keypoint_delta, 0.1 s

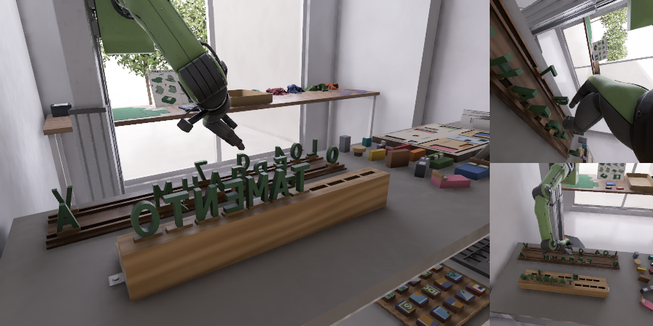R -28 190 703, 56 77 31, -49 0 87, 15, tips 15 26 124, 15 68 125, 7 44 74, -10 40 66. Base. Camera 321, -1 32 95, 100 3 0

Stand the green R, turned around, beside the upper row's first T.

R501526498499501502499500502t500500500i500500500m500500500r500500499 B500500500
